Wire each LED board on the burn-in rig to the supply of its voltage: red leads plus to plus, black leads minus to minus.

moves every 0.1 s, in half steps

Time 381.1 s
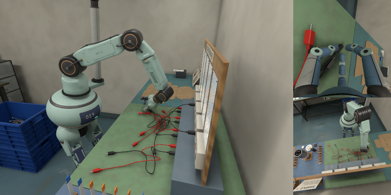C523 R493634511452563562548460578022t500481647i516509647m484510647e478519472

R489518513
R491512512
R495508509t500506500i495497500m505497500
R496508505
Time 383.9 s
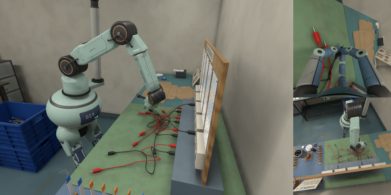C523 R499624497486558580579458544004t500488646i503502642m488507646e470510458

R520476446504536501500
R520476446504536501500
R520474446504538500500i492495495m518481485
R517476449504536500500
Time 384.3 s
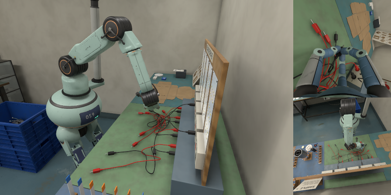C523 R504618485509556582589458519004t500488646i503502642m488507646e464505450

R520476448503536499500
R521476450502536501500
R521474450503536499500t499517490i494496495
R521476450504536500500
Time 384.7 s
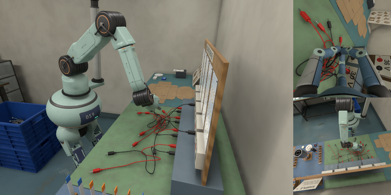C523 R510612474531554578590457493004t500488646i503502642m488507646e458501445

R522478448504536500500
R522478448503536499500
R522478448503538499500t499518490i494495496m519481484
R523478449503536497500
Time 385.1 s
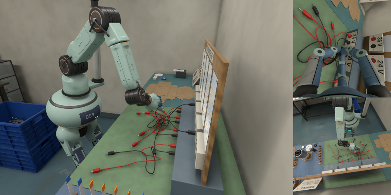C523 R515608462552552568585458468004t500488646i503502642m488507646e453497442

R523480449501536496500t499518489m520480483
R523482451501536498500
R525482450503538499500t499519489i495496497
R525484450503536497500
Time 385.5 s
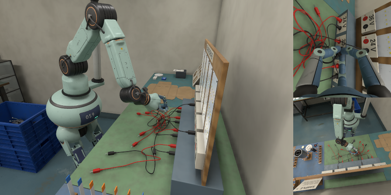C523 R521604451569550552572457445004t500488646i503502642m488507646e449493441

R525484450501536496500
R528486449501536498500
R527488450501536498500t499520488i495495496m521479482
R529488451501538496500t499522486i492494494m523478479
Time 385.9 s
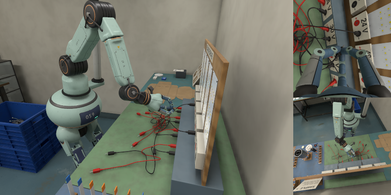C523 R528601439582548532554457428004t500488646i503502642m488507646e447492442

R529488451501538496500t499524484i490492492m526477476
R529490451501538498500t499525483i489492491m527476474
R531492452499536497500t499525483i489492492
R532492454500536496500t499524485
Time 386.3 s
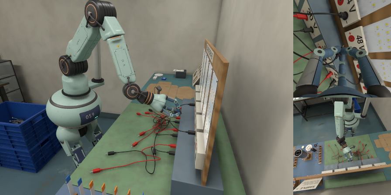C523 R535598427588546509531457415003t500488645i503502642m488507646e448491444

R529494462500538496500t499523485
R524496471499538497500t499524485
R520500480499538497500t498524484i490492492m528476473
R517500489499534497500t498524484
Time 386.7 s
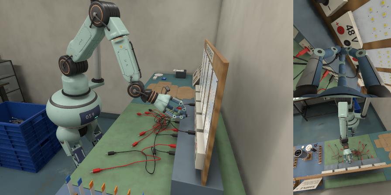C523 R540598420588544484505456410003t500488645i503502642m488507646e451491448

R508502495500522500500t498524485m527475474
R503500499500508500500t498524485i491492493
Rt498519489i498496498m521478481
Rt498517490i500497500m519479483
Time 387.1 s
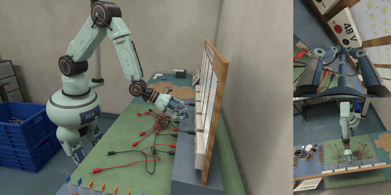C523 R541598420587544478500456410004t500488645i503502642m488507646e453491450

Rt498518489m520479482
Rt498520488
Rt498520487
Rt498520488i499498499
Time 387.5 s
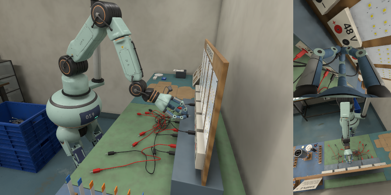C523 R541598420587544478500456410004t500488645i504501643m488507646e453491450

Rt498520488
Rt498520488
Rt498520488
Rt498520488
Rt498520488
Rt498520488
R510498497500500504500t498520488
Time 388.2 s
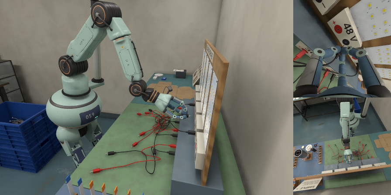C523 R541598420587544478500456410004t500488645i504502643m488507646e453491450

R522496493502500511500t498520488
R524496492503500510500t498520487
R520498493502500505500t498522486i496497498m523478479
R517502494t498520487i499498499m521479481
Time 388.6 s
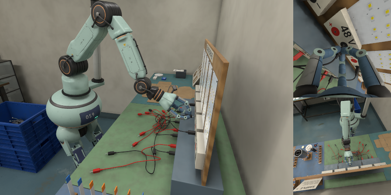C523 R545597419584549479502458409004t500488645i504501643m488507646e453491451

R519502494t498520488i498498499m521478481
R524502494t498522486i495496497m524477478
R526502493t498524484i492494494m527476474
R524502492t498524484i490493493m528475473
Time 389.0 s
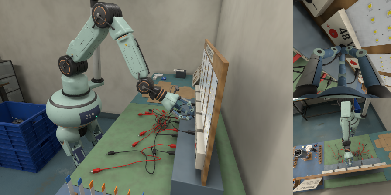C523 R548597418584550479502458409004t500488645i504501643m488507646e454492451

Rt498524484i490494493m526476475
R507504498t500522486i479489482m529483477
R500502500
R497502501
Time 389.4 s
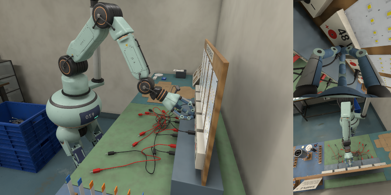C523 R548598418584550479502458409004t500488645i504501642m489508646e454492451

hold
R498502499t500521487i480489483m527482478
Rt500519489i483491486m525483481
Rt500516491i486492489m521485485
R500502500t500507496i493496495m510493494
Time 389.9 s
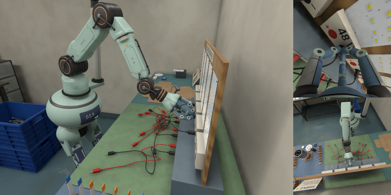C523 R548598418584549479502458409004t500488645i504501642m489508646e454492451

R503502499t500499500i501500500m500501500
Rt500498500i502501500m498501500
R500500500t500496500i504503501m497502500
R497494501499510502500t500492500i512508502m493503499
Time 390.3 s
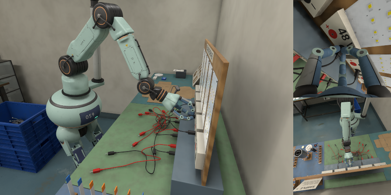C523 R548598418584550479502458409009t500485645i506502642m487510646e454492451

R492488505499524502500t500490501i513508503m492503500
R486484510501532503500i511507503m494502500
R479482511503536503500t500498501m497500501
R472480513503536503500
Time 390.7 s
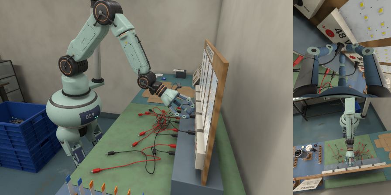C523 R545595419577551462483459411030t500476646i518510646m480512646e453488458

R467480515501536503500i500500501m501499500
R463482518501538503500
R460488521502538505500t500508497i491495496m510494496
R460494521502536505500t500502500i499500500m502499500
